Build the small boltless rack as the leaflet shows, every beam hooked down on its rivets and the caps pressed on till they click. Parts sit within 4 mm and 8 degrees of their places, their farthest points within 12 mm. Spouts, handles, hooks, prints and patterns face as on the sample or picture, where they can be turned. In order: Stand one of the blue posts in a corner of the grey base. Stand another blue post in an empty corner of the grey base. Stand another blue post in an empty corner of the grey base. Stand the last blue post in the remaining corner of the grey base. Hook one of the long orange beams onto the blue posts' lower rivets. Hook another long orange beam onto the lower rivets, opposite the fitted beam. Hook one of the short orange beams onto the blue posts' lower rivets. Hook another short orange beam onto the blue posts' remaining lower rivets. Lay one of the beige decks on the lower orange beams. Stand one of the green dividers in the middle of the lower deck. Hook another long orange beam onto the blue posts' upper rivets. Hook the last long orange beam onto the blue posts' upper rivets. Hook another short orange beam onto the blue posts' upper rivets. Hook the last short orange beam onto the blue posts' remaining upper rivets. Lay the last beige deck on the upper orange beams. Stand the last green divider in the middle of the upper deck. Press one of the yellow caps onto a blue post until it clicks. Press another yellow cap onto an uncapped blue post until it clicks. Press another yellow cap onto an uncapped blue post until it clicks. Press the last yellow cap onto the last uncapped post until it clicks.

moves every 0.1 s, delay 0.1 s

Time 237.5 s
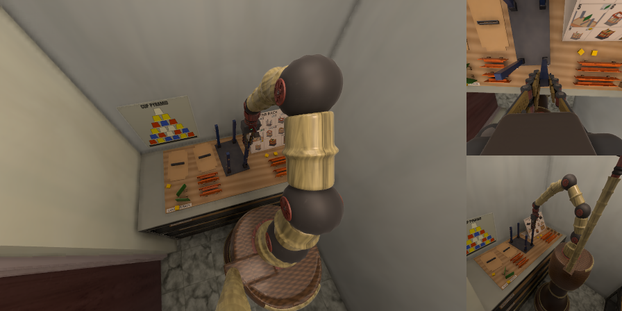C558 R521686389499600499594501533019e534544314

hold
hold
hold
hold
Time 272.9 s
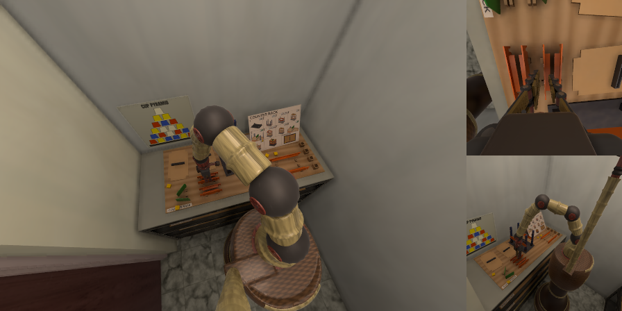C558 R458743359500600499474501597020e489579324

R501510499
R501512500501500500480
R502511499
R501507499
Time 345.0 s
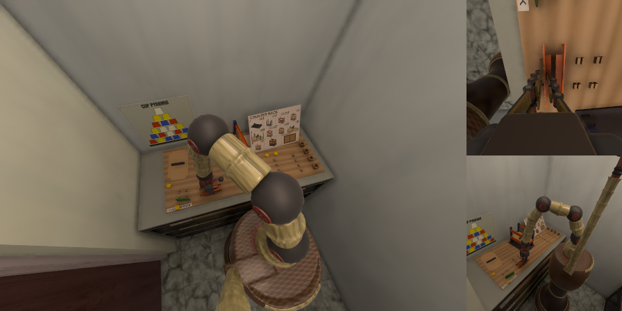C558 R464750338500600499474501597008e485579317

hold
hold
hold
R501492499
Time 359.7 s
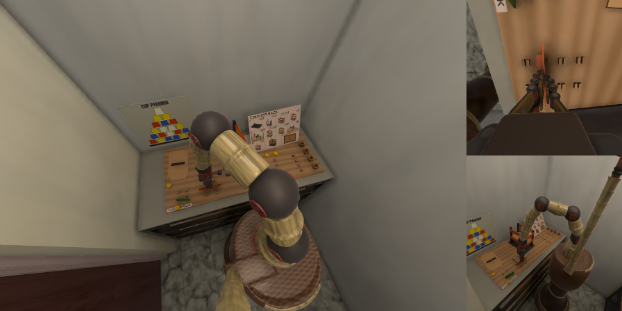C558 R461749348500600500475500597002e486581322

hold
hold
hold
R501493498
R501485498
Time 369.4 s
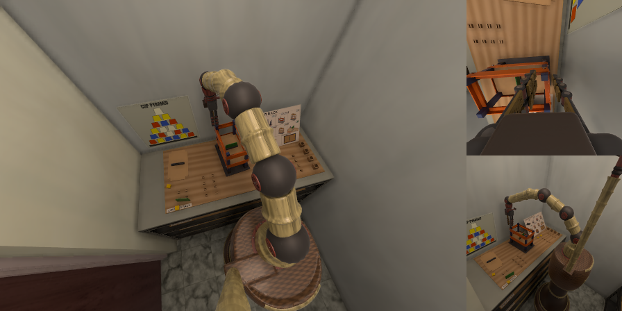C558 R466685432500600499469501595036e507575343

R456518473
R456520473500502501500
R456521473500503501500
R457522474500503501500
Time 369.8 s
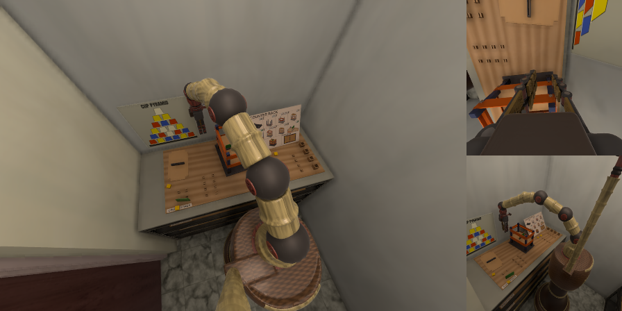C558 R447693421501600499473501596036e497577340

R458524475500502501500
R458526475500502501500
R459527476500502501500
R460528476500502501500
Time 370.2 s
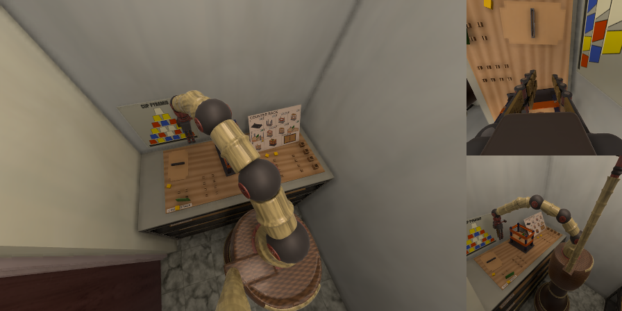C558 R427706410501600499477501597036e484586336

R461530476500502501500
R462531477500503501500
R464534478
R466537480500502501500
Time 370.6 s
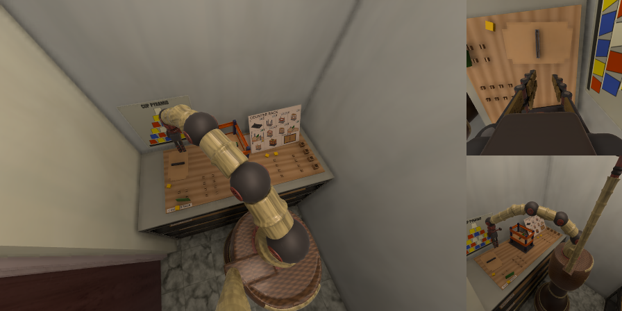C558 R412718402501600499480501598036e476594335

R469541481
R474543484501502501500
R482542488
R489537492
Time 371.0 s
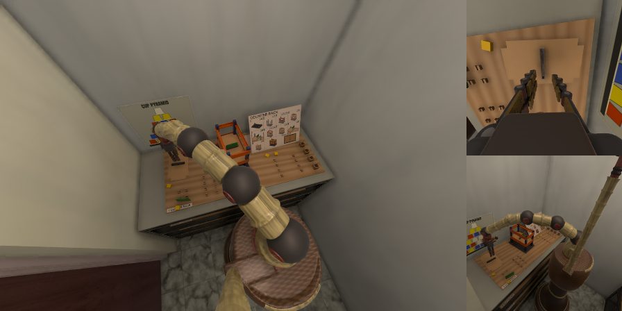C558 R399738394501600499483501599036e466613333

R496527496
R499516498
R501506499
hold
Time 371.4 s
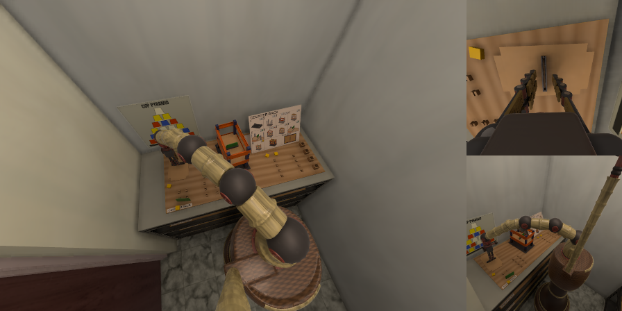C558 R398747393501600499483501599036e464620333

hold
hold
hold
R502505499
R502511499500500500464
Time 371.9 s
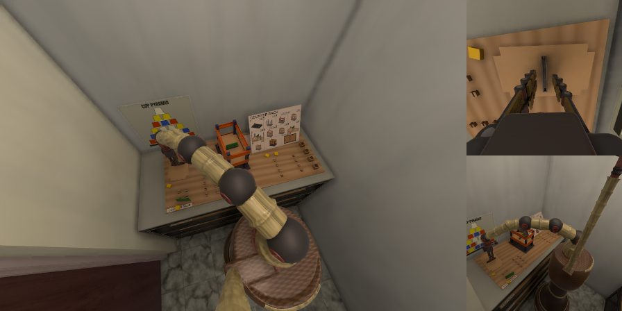C558 R397747393500600500483500598036e464621333

R502514499
R501511499
R501506499
hold
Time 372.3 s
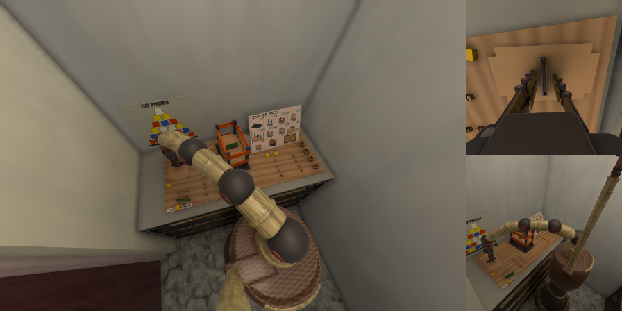C558 R397753393501600499483501599033e464626334

hold
hold
hold
hold
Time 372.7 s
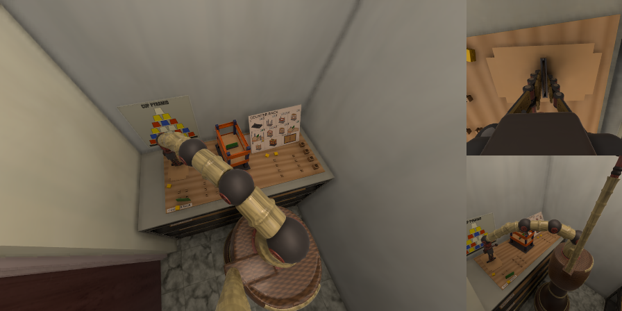C558 R397754393500600499483501598013e464626334

hold
R502497499
hold
R502496499
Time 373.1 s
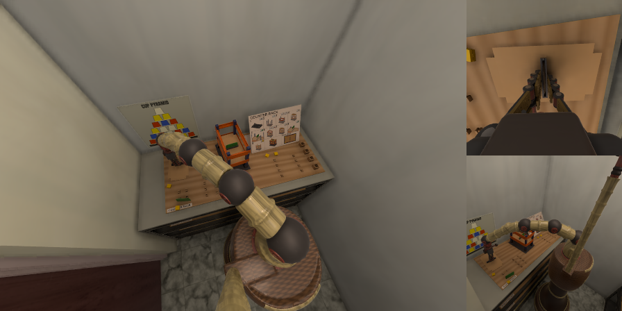C558 R398754393500600499483501598012e464626334

hold
hold
hold
R502492499
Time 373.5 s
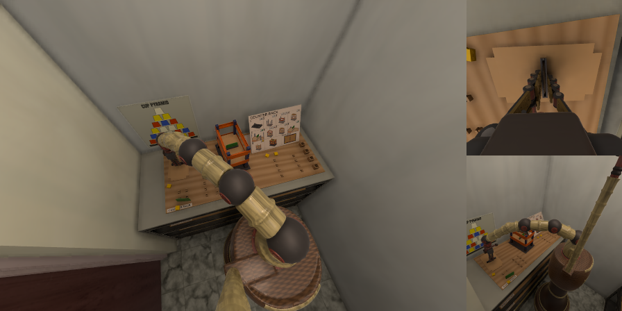C558 R398753393500600499483501598012e464626334

R502485499
R502473499
R504463499
R509453501
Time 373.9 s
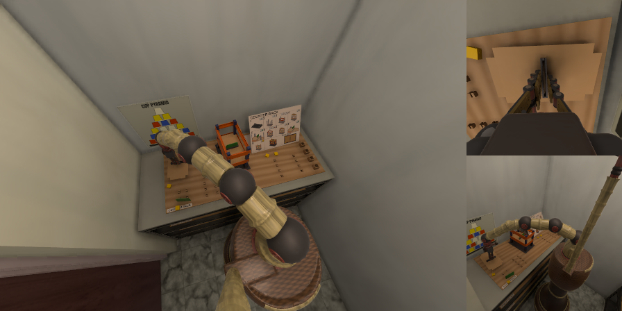C558 R398747393500600500483500598012e464621333

R516449501
R523449502500499500500
R527450504
R532454505500498499500
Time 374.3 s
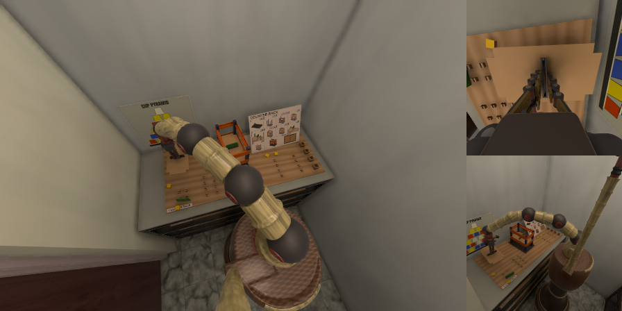C558 R406724395499600501482499598012e471598332

R535456506
R538459506500498499500
R540461507500498500500
R542463507500498500500
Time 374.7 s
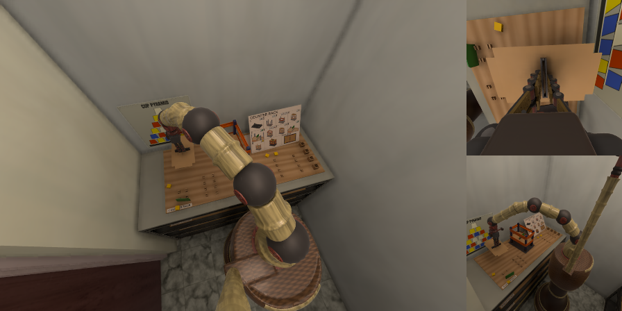C558 R418710397500600501479499598012e479586330

R543463507500498500500
R545466507500498499500
R546467507500498499500
R546469508500498499500
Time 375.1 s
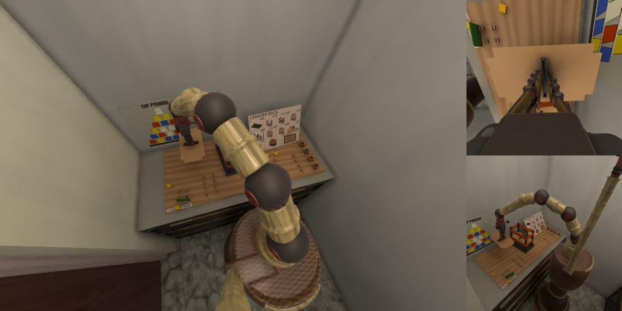C558 R435696400499600501477498597012e490572328

R547469508500498500500
R548471508500498499500
R548471508501498499500
R548473508501497499500
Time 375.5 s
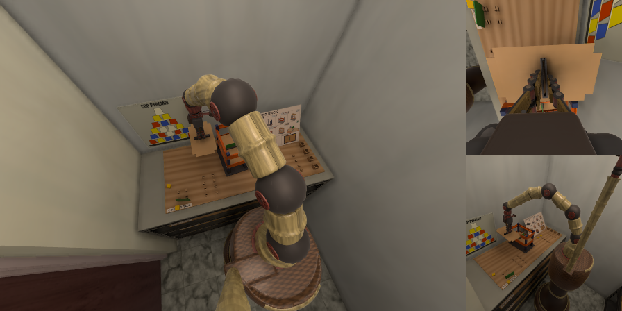C558 R454684404499600502474498596012e502561325

R549474508500497500500
R551477508500498500500
R552480509500498500500
R552485509501498499500
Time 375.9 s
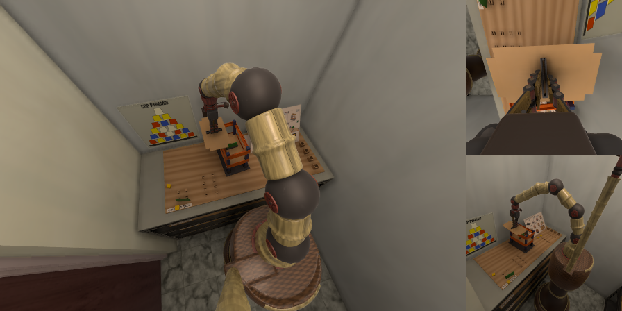C558 R474675408498600503470497595012e513554323

R551492508501497499500
R545505507
R537518505500498500500
R523525503
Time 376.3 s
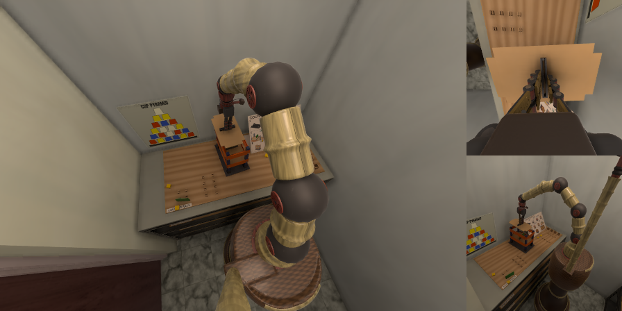C558 R494676412498600503466496594012e523552323

R511524502
R503518500
R501512499
R500504499
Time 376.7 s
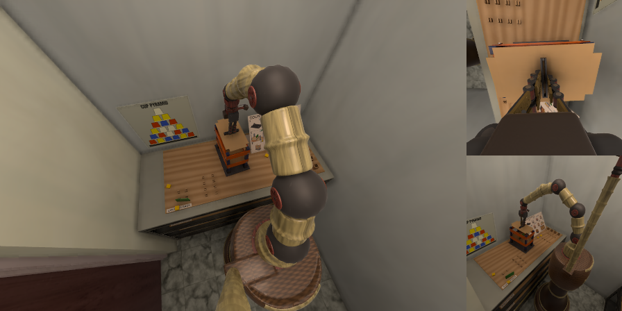C558 R497685412498600503466497594012e523555326

hold
hold
R502498499
hold
hold
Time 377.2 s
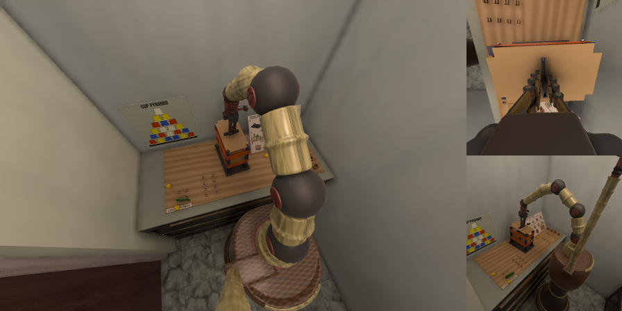C558 R497685412498600503466496594012e523555327

hold
R501499499
hold
Re497500506
hold
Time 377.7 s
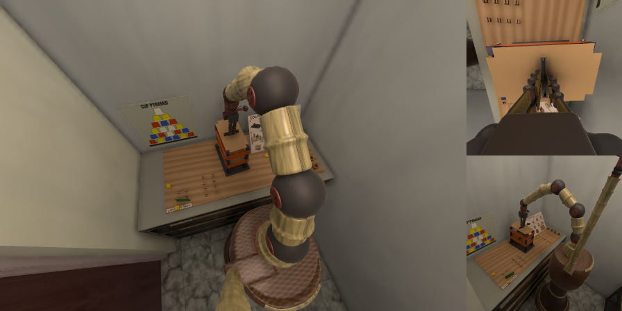C558 R497686412498600503466496594012e523555327

hold
hold
hold
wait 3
R501501499501500500500
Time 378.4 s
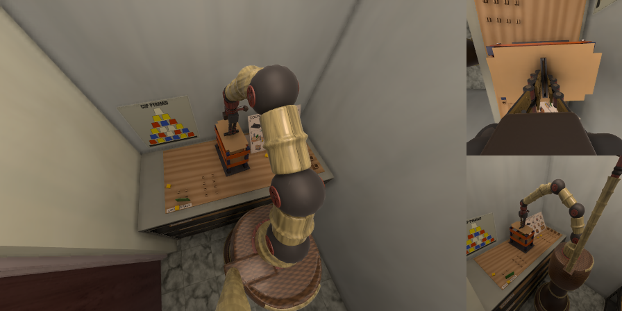C558 R497686412498600503466496594012e523555327

R501504499
R501506498501500500500
R501506498
R502506497
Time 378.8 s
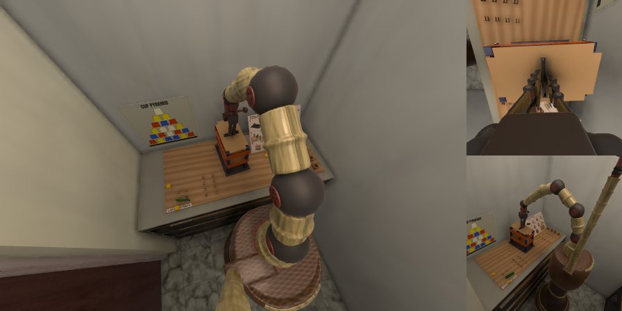C558 R497688412498600504466495594012e523555327

R503505496
R503504497
R502503498
R501505500498500499500
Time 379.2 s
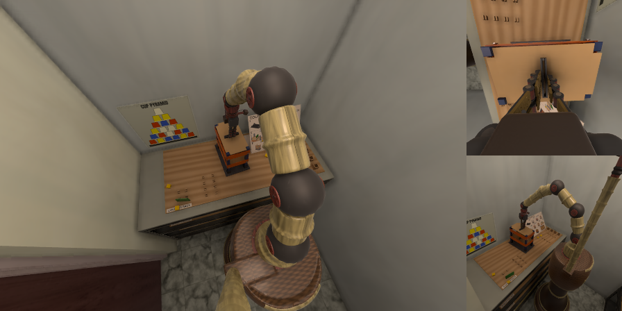C558 R497691411498600505466495594012e522556328

R500508501496500498500
R500510501496500499500
R501511500498500499500
R502508498
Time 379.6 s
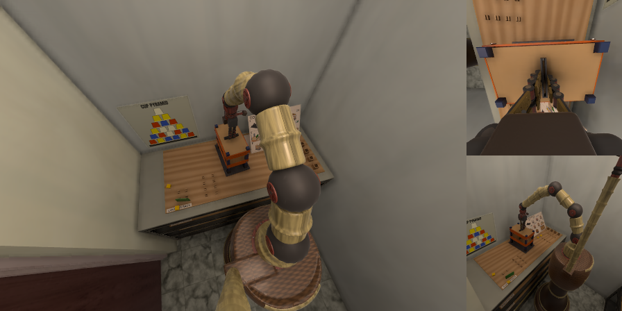C558 R497695412500600500466500594012e521560332

R502507497
hold
hold
hold
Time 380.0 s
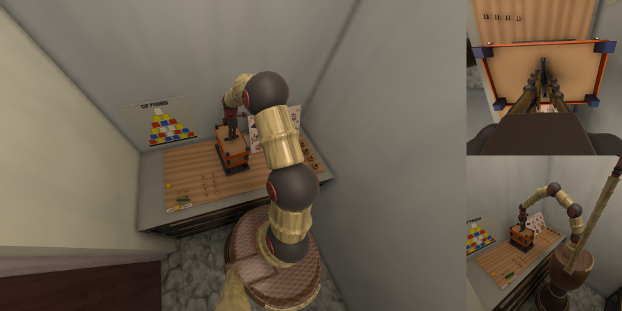C558 R497698412500600500466501594012e521562333

R501501499500500500524
hold
hold
hold
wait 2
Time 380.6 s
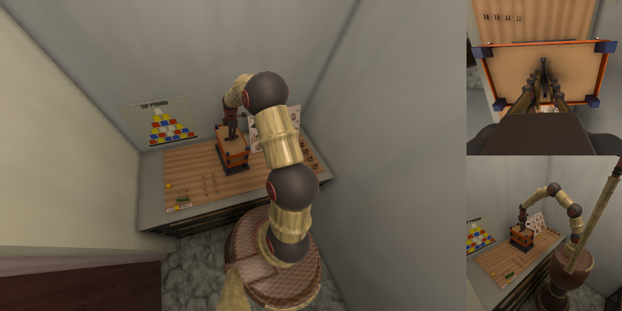C558 R497698412500600499466501594018e520562334

hold
hold
R502494499
R502490500
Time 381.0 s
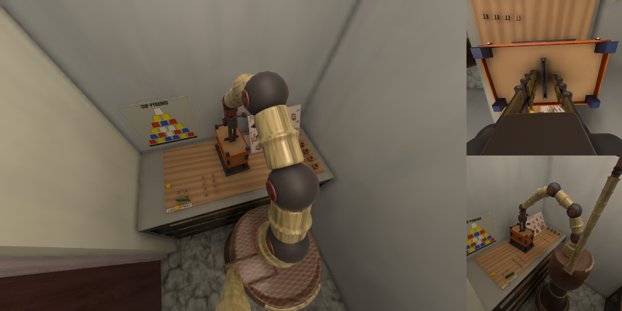C558 R497698411501600500466501594036e521562333

R501481499501500500484
R499471497
R492466492500501500500
R482470484500502500500
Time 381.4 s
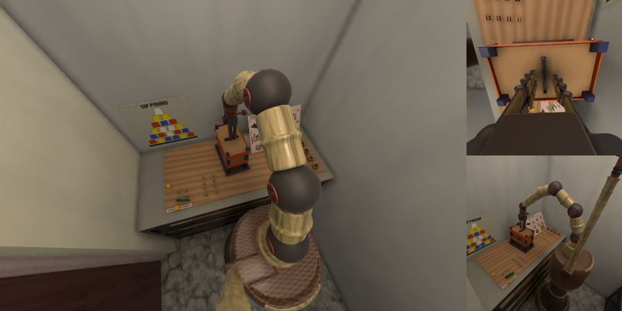C558 R496692411501600500466500594036e521558330

R472482475500503500500
R465495468499503500500
R463507465499504500500
R464515464499504500500
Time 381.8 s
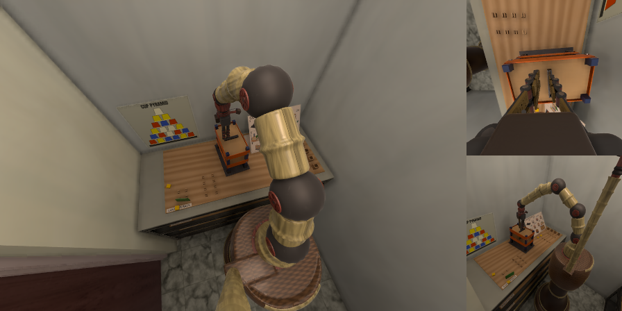C558 R485684402501600501470500595020e517553323

R466518464500503501500
R468520464500503501500
R470521463500503501500
R470523463499504501500
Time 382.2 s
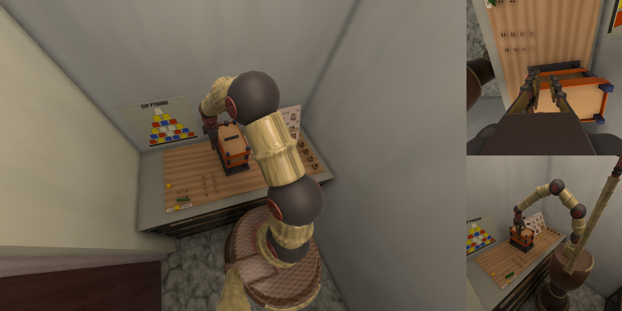C558 R471691388501600500475500597020e510553318

R470524464499504501500
R471526464500503501500
R472526464500503501500
R473526463500503501500
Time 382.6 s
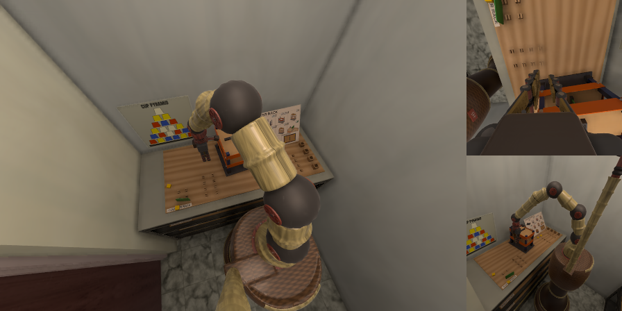C558 R456704371501600500480500598020e499557314

R473526463500503501500
R473527463499503501500
R472527463499503501500
R472526464500503501500
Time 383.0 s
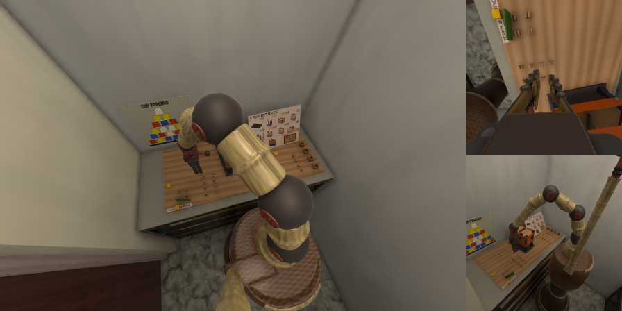C558 R446714358501600500484500599020e492561312

R473526464500503501500
R473526464500503501500
R472526464499504501500
R472526464499503501500
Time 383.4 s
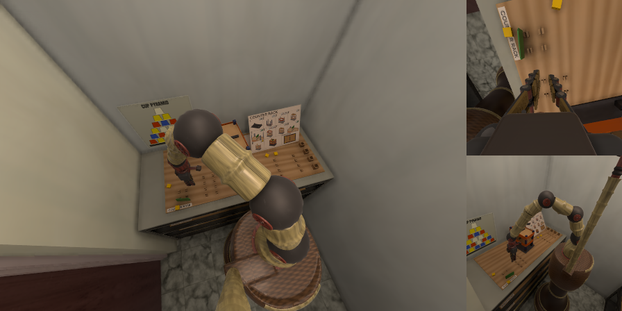C558 R433727341501600500489500599020e478571307

R474524467500503501500
R477521471500503501500
R482515478
R489509485
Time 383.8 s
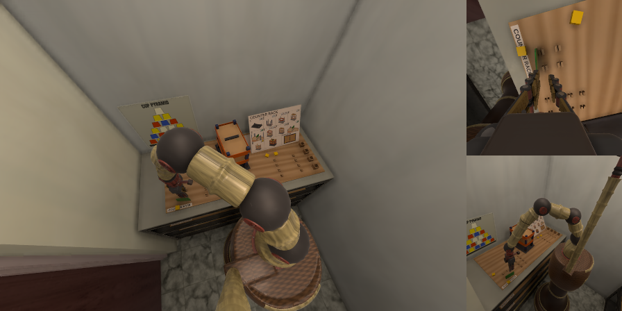C558 R423737330501600500494500600020e471577303

R495504492
R498500496
hold
hold
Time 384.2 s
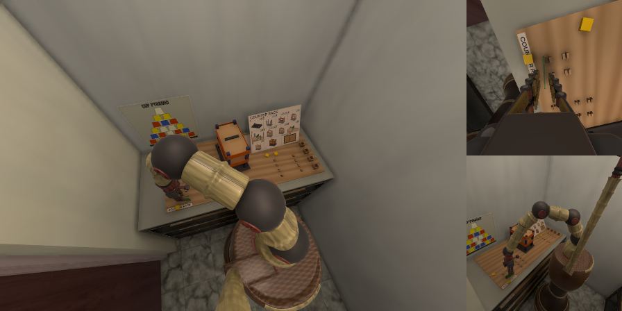C558 R420740326501600500494500600020e468580301

hold
R501498500500501500500
R501499500
R501503500
R501507500
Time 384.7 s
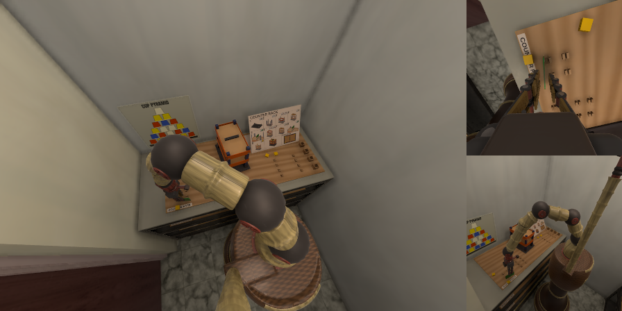C558 R420740326501600500495500600020e467580301

R502513499
R501516499500500501480
R501515499
R501510500
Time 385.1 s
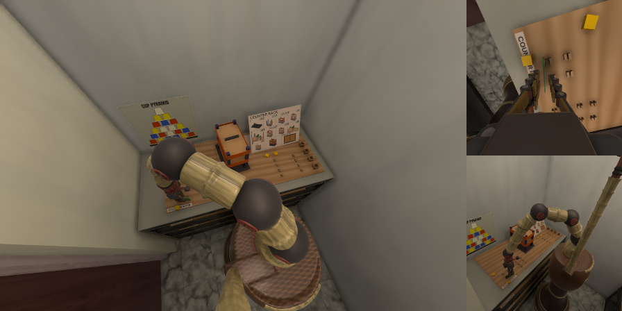C558 R420745326501600500495500600020e465584302

hold
hold
hold
hold
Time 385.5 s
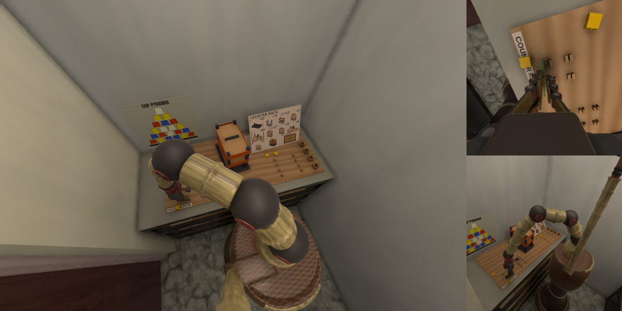C558 R420748326500600500495500600003e465586303

R501499499
hold
hold
R501493499
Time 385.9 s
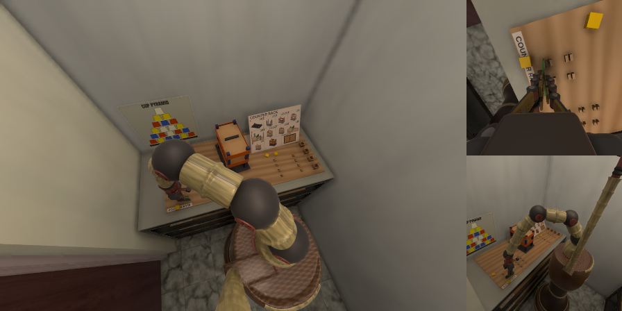C558 R420748326500600500495500600002e464586303

R502485500
R503474502
R506465504
R511458511500499500500
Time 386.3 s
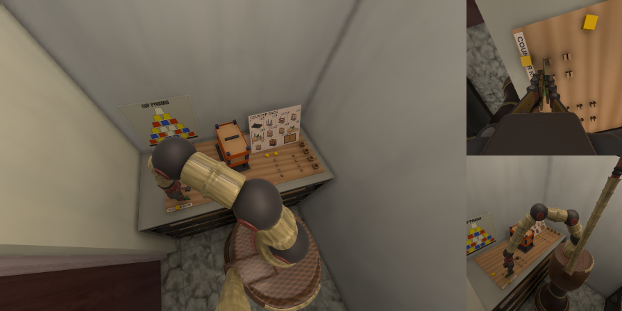C558 R420743326500600500495500600002e467582302

R518455518
R523456524500498499500
R526459527500497499500
R528463530500497499500
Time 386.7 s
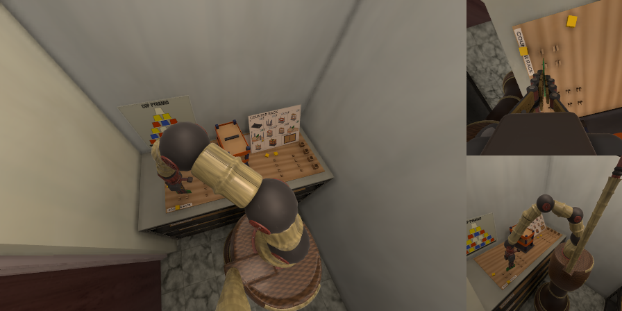C558 R426726333499600500493500600002e477569303

R530465531500497499500
R531466532500497499500
R532468533500496499500
R532469534500496499500
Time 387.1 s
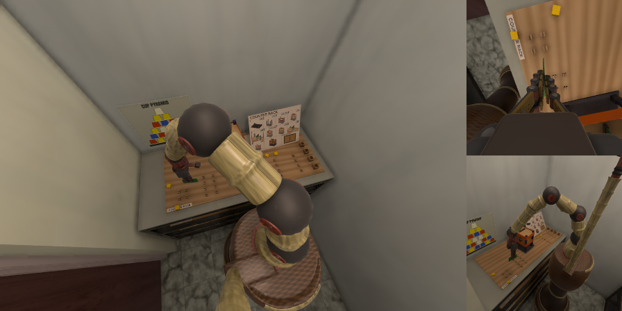C558 R439710347500600499488501599002e492558306

R533471534500497499500
R533471535500497499500
R534472535500496499500
R534472535501496499500
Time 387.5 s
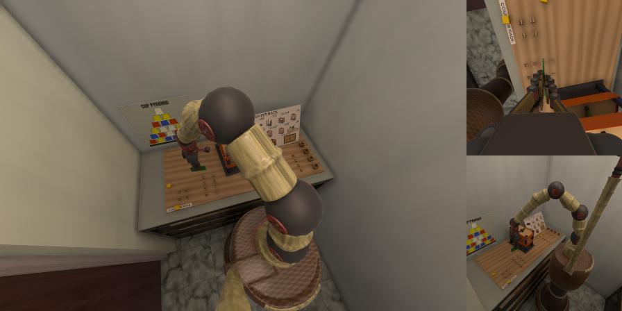C558 R450700360500600498484501599002e500553308

R534473535501497499500
R535474535500497499500
R535475536500496499500
R534476537501496500500
